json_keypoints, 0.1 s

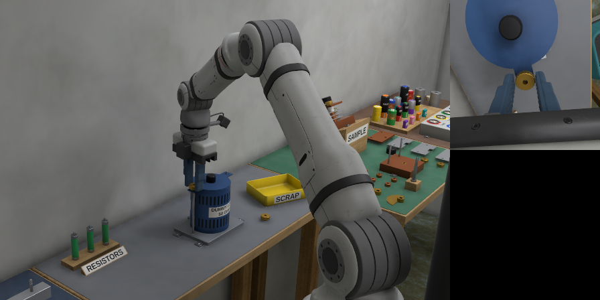R 567 -396 950, 0 0 -100, -94 34 0, 27. Camera -109 852 1603, 40 -84 -37, -90 -44 4
{"arm": {"points": [567.6, -396.2, 1069.5, 589.1, -404.3, 949.5, 545.3, -388.5, 949.6]}}

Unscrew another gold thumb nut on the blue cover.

{"arm": {"points": [567.6, -396.2, 1069.1, 583.0, -402.2, 949.1, 551.5, -390.8, 949.1]}}
